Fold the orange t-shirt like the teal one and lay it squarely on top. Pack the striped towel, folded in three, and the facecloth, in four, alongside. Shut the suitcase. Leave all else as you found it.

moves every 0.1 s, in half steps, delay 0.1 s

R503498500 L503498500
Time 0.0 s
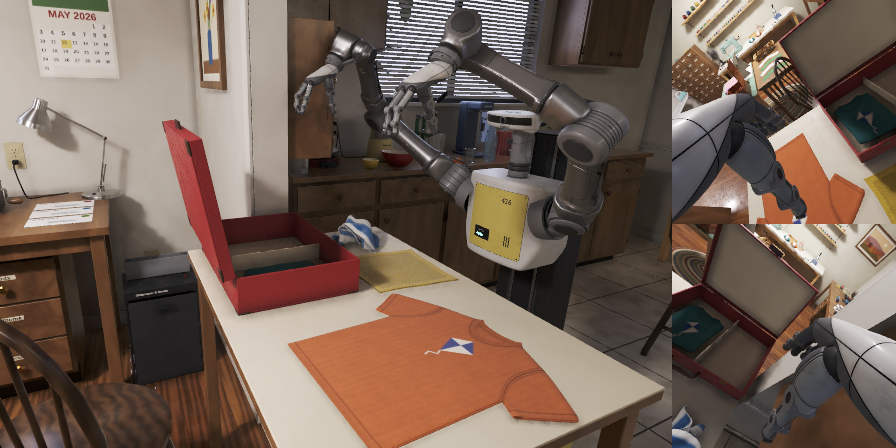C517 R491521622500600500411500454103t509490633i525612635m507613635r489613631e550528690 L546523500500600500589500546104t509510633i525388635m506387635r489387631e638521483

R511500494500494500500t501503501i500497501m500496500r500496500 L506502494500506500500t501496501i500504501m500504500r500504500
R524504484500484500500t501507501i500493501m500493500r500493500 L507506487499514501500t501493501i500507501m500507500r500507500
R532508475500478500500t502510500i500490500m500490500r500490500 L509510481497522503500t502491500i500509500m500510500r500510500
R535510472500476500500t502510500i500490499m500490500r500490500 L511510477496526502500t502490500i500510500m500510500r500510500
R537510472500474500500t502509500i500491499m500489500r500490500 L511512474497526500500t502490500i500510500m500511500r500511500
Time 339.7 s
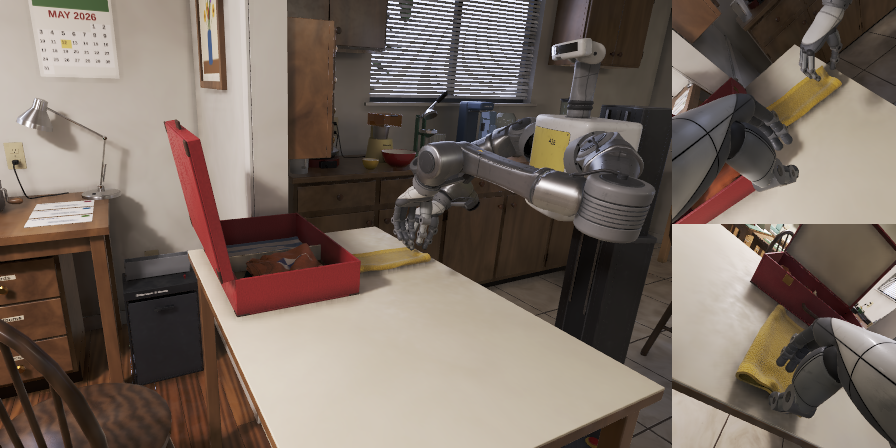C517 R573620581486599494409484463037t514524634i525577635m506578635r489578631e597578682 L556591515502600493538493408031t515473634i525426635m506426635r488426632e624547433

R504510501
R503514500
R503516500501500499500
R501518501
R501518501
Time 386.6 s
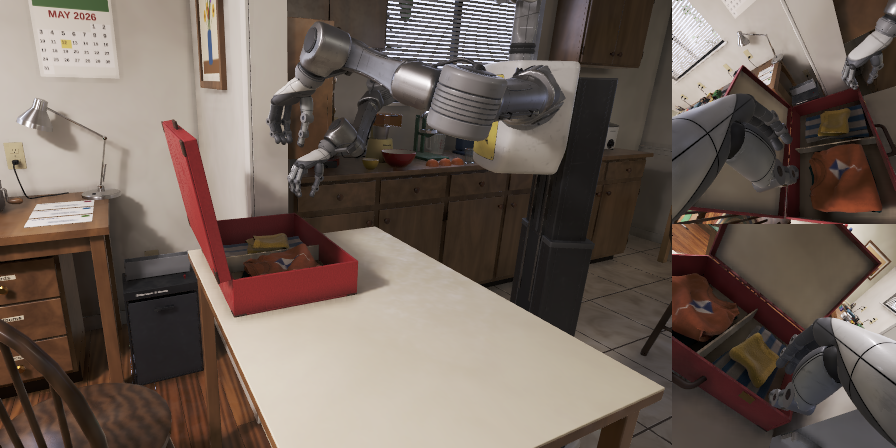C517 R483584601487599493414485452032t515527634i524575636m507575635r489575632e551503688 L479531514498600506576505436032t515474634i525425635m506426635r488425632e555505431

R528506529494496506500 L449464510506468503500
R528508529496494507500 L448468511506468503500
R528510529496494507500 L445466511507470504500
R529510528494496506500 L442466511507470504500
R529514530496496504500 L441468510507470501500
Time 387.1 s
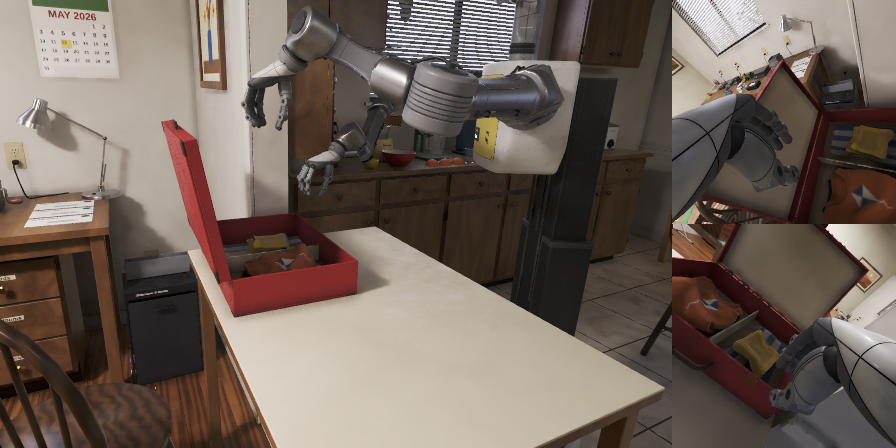C517 R490586608481597488417477449032t515527634i524575636m507575635r489575632e562509698 L464521517494599511591510460032t515474634i525425635m506426635r488425632e546504439

R529514530496496504500 L439470511507470501500
R528516529496496507500 L437470512506470503500
R528516529496496507500 L437472512506470503500
R526516528494496506500e540526519 L439476511506470503500
R526516528496496504500 L441480510506472503500
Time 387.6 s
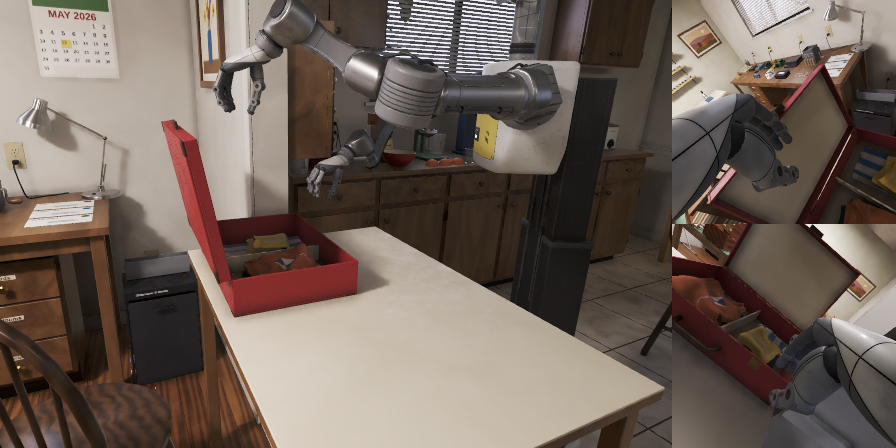C517 R497590616476596484420471447032t515527634i524575636m507575635r489575632e574516705 L447514521490598515599512488032t515474634i525425635m506426635r488425632e535502451

R526516525497494506500 L441482507506472503500
R526516525496494507500 L442488506506472503500
R525516523494496506500 L448490506507472504500
R525516523496496504500 L452496504506474503500
R523514522496496504500 L455500501504476501500e476490554
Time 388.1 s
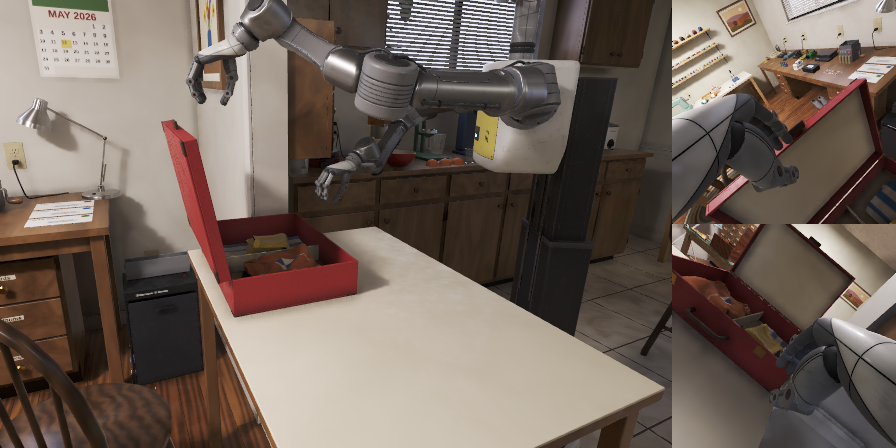C517 R503594623471594479424465445032t515527634i524575636m507575635r489575632e587524710 L430509523485597518598513514032t515474634i525425635m506426635r488425632e527500465

R522514521496496504500 L455500501503480500500e479488554
R520514519496498504500 L458502498503482500500e482488551
R520512516497498503500 L462504500503482500500
R522512515497496503500 L466506498503484500500
R519514515497496506500 L467506497503484500500
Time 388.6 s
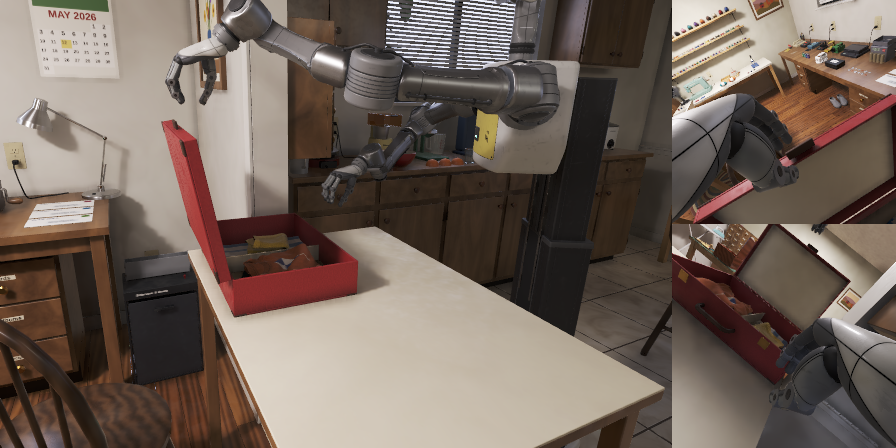C517 R508598628469592476427460444032t515527634i524575636m507575635r489575632e599532713 L418510524482597519594511533032t515474634i525425635m506426635r488425632e522497478

R517514517 L469508495501486499500
R517512514497498503500 L472508498501486499500
R514510511497496503500 L474510498503486500500
R512508508 L482506496503490500500
R507502504499500501500 L493502496
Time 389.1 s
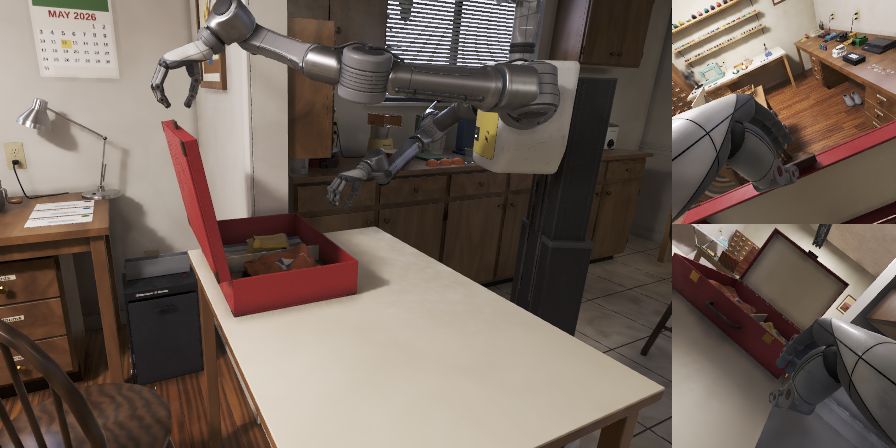C517 R512602632467590472430457443032t515527634i524575636m507575635r489575632e610540712 L409512524482597519589508545032t515474634i525425635m506426635r488425632e519495491

hold
hold
hold
hold
hold
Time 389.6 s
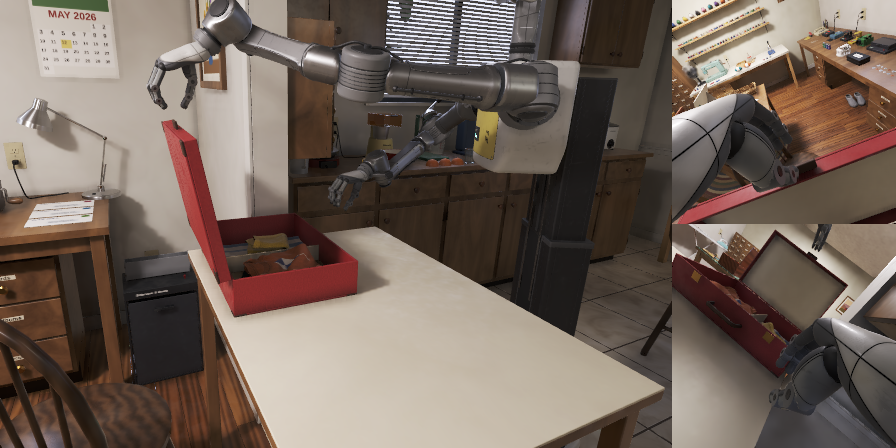C517 R513603633466590472431456443032t515527634i524575636m507575635r489575632e612541712 L408513524481596519588508547032t515474634i525425635m506426635r488425632e519494493

R501498496 L504500496
L506500494
hold
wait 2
L501504499t500499500i500501500m500502500r500502500
L500510500m500501500r500503500
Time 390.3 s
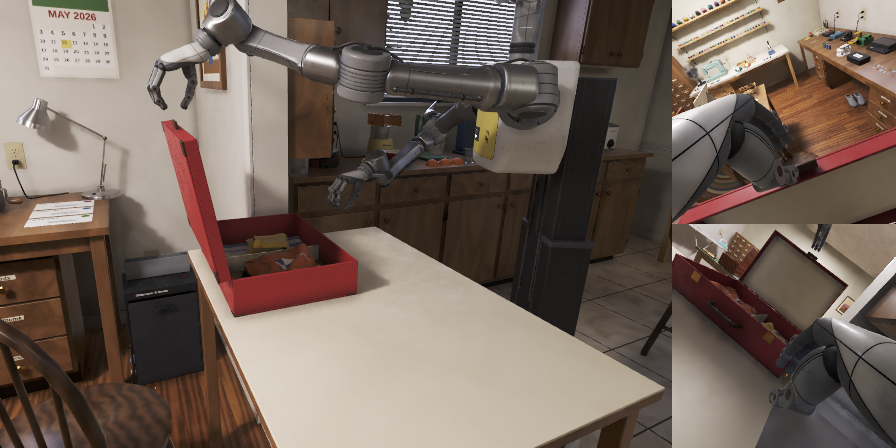C517 R513603633466590472431456443032t515527634i524575636m507575635r489575632e612541712 L408513523481596519588508547032t515474634i525425635m506426635r488425632e519495492

L500514500t501492499i500504499m500502499
L500516500t500499500i500501500m500501500
L501518499t500498500i500501500
L501520499t500492498i499505499m500503499
L501520499t500501500i500500501m501500500
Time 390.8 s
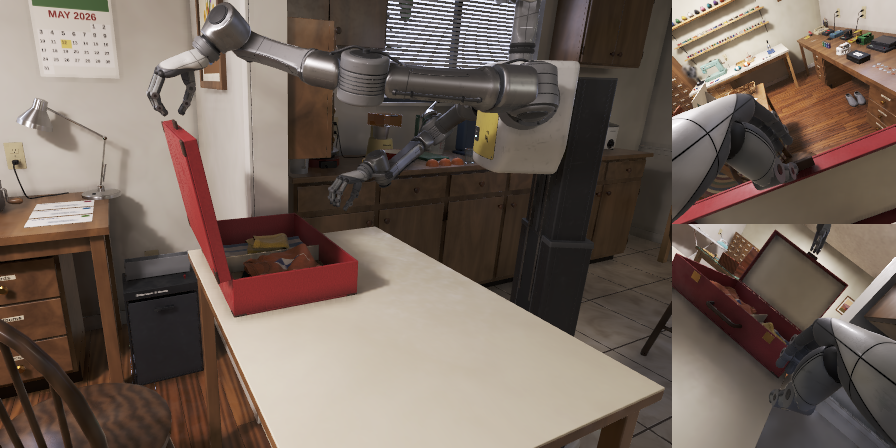C517 R513603633466590472431456443032t515527634i524575636m507575635r489575632e612541712 L407517524482597519588508547026t515470634i525427635m506428635r488428632e519497493

L504520498i500500501
L507518498m500499501
L507516498t500502501
L507514498
L507512498
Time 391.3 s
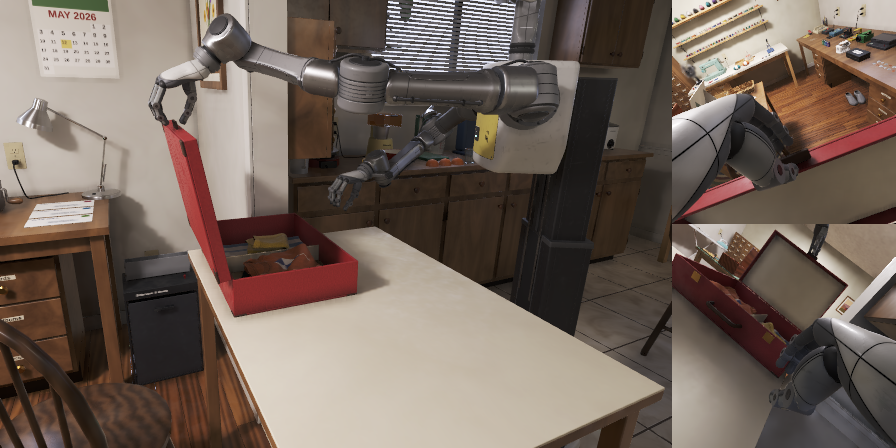C517 R513603633466590472431456443032t515527634i524575636m507575635r489575632e612541712 L407522524481596519588508547026t515471634i525429636m506428636r488428632e519500492

hold
hold
hold
Lt501496500i500505500m500504500r500504500
Lt501494500i500507500m500506500r500506500
L504500498i500507500m500506500r500506500
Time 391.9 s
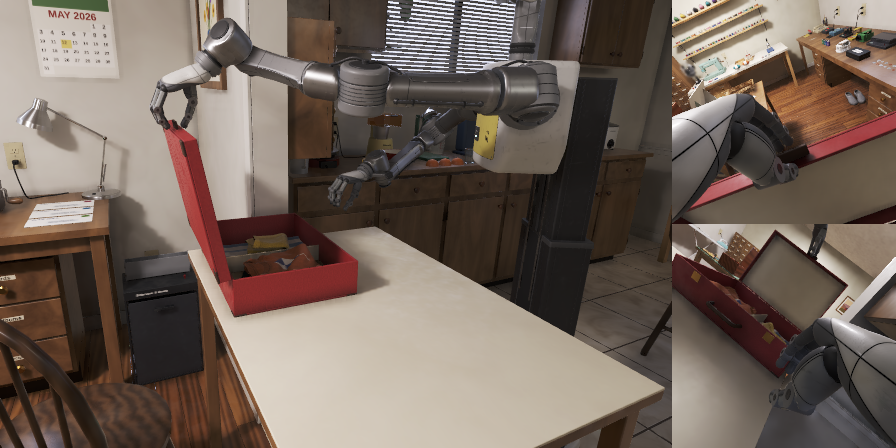C517 R513603633466590472431456443032t515527634i524575636m507575635r489575632e612541712 L407524524481596519588508547025t515470634i525430636m506429636r488429632e519502491

Lt501495500i500507500m500506500r500506500
Lt501495500i500507500m500506500r500506500
Lt501495500i500507500m500506500r500506500
Lt501494500i500504499m500506500r500506499
Lt500497499i500505498m500501499r500502499
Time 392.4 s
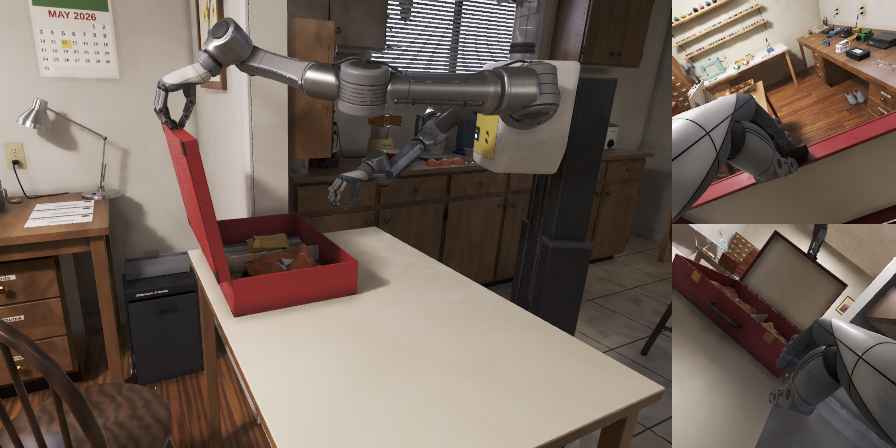C517 R513603633466590472431456443032t515527634i524575636m507575635r489575632e611541712 L408524525481596519588508547009t516464635i525440637m506439636r488438632e519501491

Lt501491497i499507497m500502498r500503499
Lt502486495i498509497m500503498
Lt502483494i498511496m500504498
Lt502483494
Lt502483495r500504498
Lt502483495
Lt502483495
Lt502483494r501503499
Lt502483494
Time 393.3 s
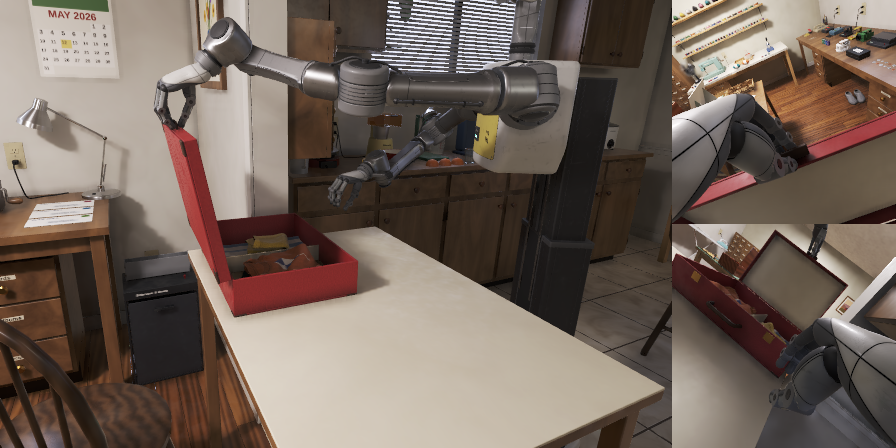C517 R513603633466590472431456443032t515527634i524575636m507575635r489575632e612541712 L408524524482596519588507547007t516464635i526441636m507440635r489439632e519501491

Lt502483494
Lt502483495
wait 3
L514498502499500504500
L527496506
L536494512499502507500
L537494513499502507500e510512466
L541494514500502508500
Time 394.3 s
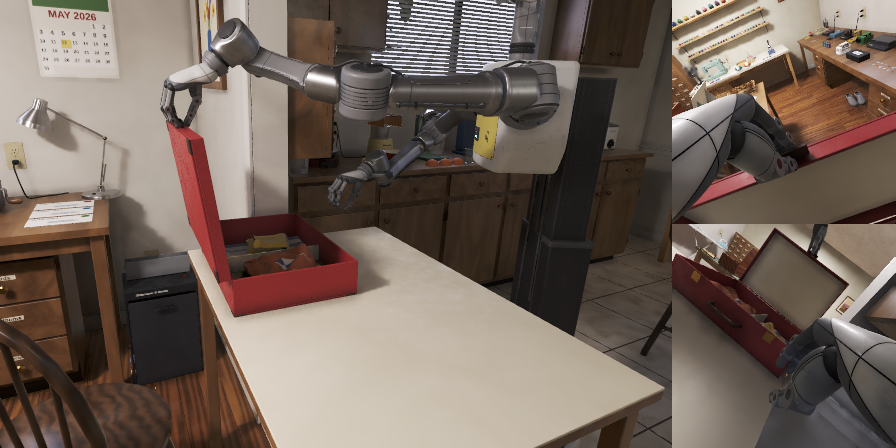C517 R513603633466590472431456443032t515527634i524575636m507575635r489575632e612541712 L411523526479596518588510547007t516464635i526441636m507440635r489439632e520504486

L543496516500502508500
R501498499 L546496516499504507500
L547498517499504507500t502483494
L547500517500502508500t502483494
L547500517500502508500t502483494r500502499
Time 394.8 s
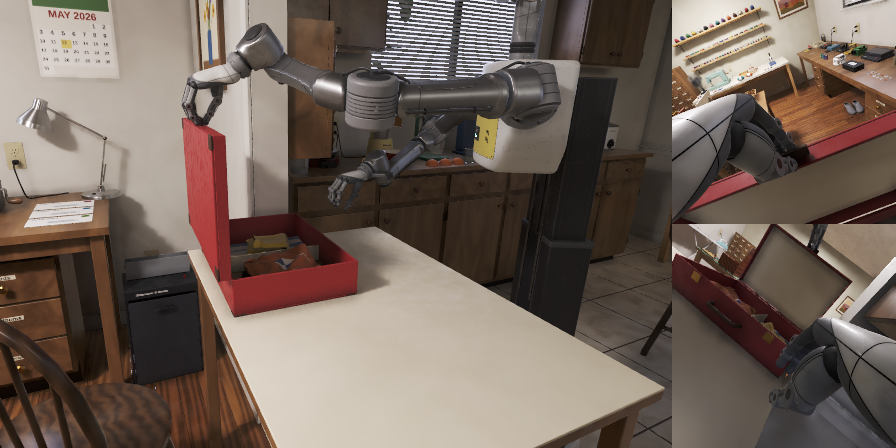C517 R513603633466590472431456443032t515527634i524575636m507575635r489575632e612541712 L422522531472595517588518545006t516464635i526442636m507441635r489440631e523508477

L546502516499504507500t502483495
L543504516499504507500t501486496i497509497m500503499
L540504513500502506500t501487496r500501500e508508483
L537504513500502506500t501487496e507510487
L531504511502502504500t501487495i498510496e505512491
